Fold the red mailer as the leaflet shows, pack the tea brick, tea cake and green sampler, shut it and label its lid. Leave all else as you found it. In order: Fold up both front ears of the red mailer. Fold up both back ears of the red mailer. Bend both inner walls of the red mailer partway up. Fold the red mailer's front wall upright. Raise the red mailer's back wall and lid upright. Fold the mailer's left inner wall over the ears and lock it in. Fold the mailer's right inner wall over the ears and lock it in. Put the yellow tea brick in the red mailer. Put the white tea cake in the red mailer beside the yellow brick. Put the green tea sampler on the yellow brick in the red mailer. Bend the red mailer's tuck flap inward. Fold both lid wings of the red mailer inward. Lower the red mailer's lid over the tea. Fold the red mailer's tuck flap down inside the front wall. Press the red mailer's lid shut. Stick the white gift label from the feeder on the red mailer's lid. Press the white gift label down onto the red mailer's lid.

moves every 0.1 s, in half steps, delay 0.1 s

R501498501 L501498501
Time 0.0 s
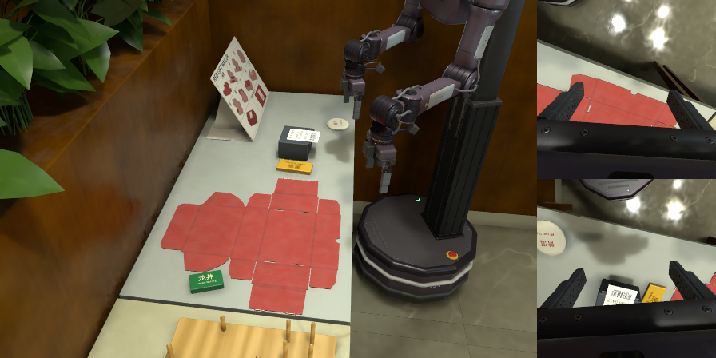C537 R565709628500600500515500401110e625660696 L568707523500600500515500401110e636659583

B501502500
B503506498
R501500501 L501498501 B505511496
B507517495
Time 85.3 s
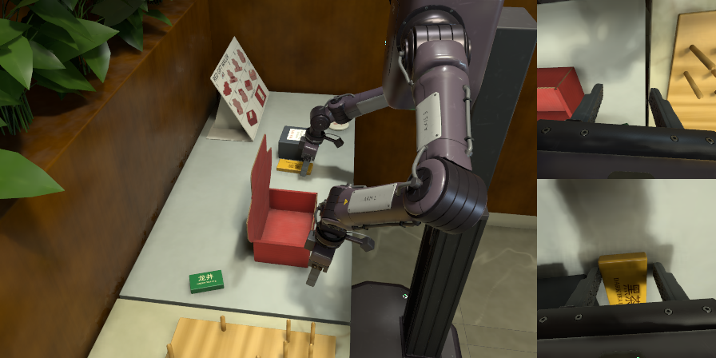C537 R524754602480598505475500403068e609657573 L520724451481598510467503406060e558610386

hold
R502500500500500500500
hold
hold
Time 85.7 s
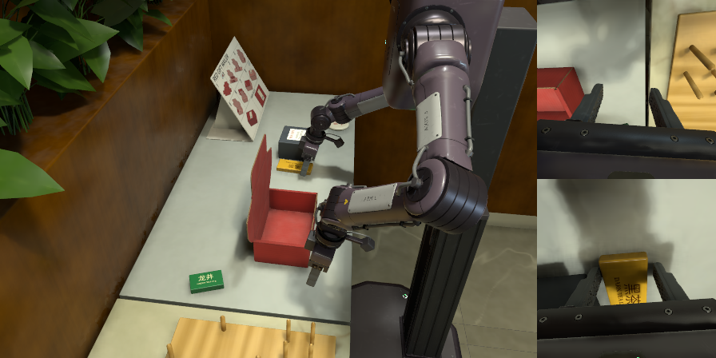C537 R524754602479598505475500403067e609657573 L520724451481598510467503406060e558610386

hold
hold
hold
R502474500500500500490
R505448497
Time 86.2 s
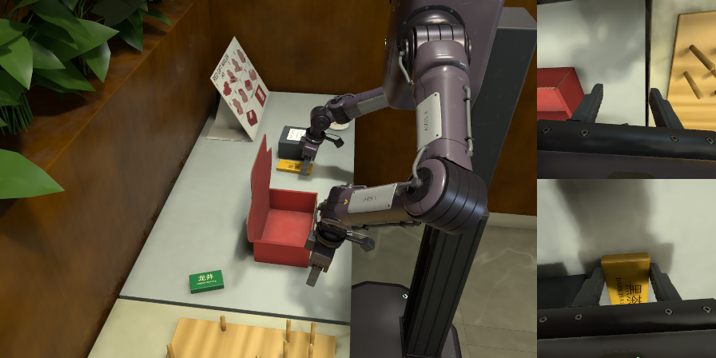C537 R524754602480598505475500403057e610657572 L520724451481598510467503406060e558610386

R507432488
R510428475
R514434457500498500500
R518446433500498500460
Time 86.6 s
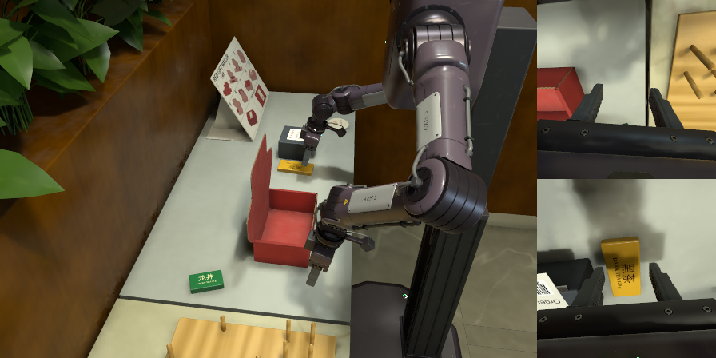C537 R525739598479598505475500403048e617654567 L520724451481598510467503406060e558610386

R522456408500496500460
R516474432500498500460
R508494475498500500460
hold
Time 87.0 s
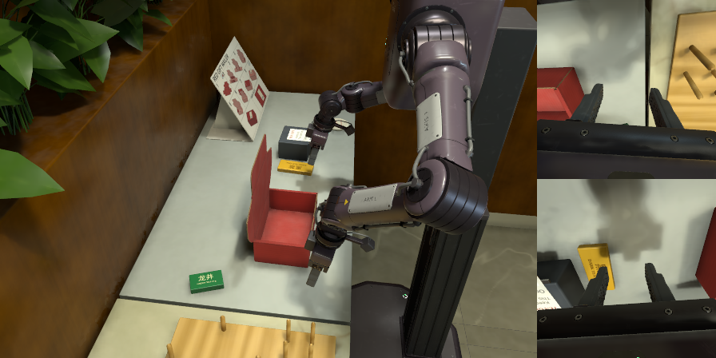C537 R529731583479598505477500403045e625650568 L520724451481598510467503406060e558610386

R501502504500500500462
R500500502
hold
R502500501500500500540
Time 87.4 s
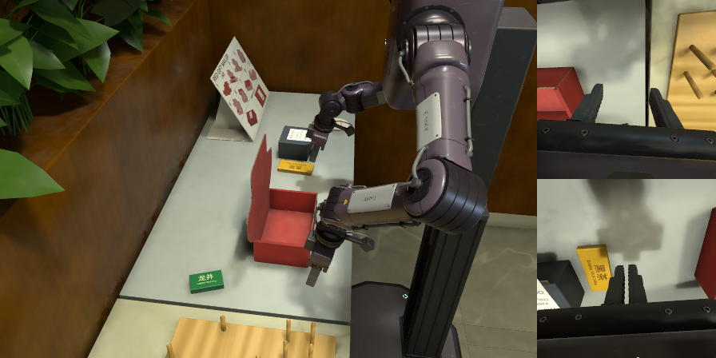C537 R528731583479598505477500403002e625650568 L520724451481598510467503406060e557610386

R496502517500500500540
R487504536500502500540
R479506557500502500540
R471508573500502500540
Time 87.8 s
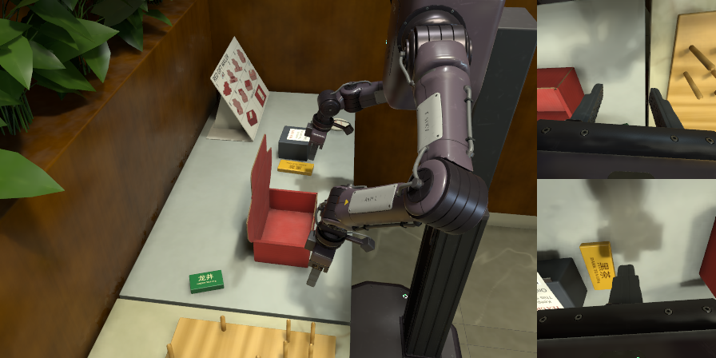C537 R526732589479598505476500403010e620652566 L520724451481598510467503406060e557610386

R474506568500502500540
R482504552500502500536
R491502529
R499500511500502500500
